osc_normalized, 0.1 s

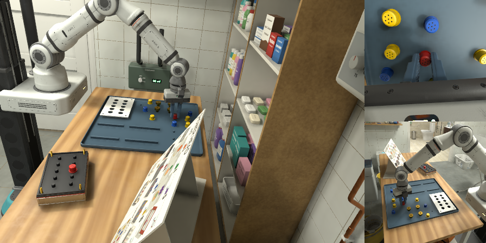R 662 -127 28, 0 0 -100, -97 -25 0, 19. Base. Camera 643 -1196 614, 4 86 -50, 99 1 10

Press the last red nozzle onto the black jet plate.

[-0.066, -0.086, 0.063, 0.000, 0.000, 0.000, 0.83, 0.000, 0.000, 0.000]
